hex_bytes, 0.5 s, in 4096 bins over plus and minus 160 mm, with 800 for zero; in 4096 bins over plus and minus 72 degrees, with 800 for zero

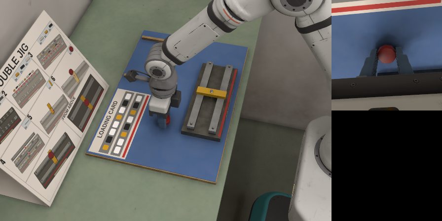R -33 958 753, 0 100 1, 27 0 96, 32. Camera 991, -2 77 63, 100 3 0

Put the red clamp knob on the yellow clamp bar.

80480269D800800800FFF
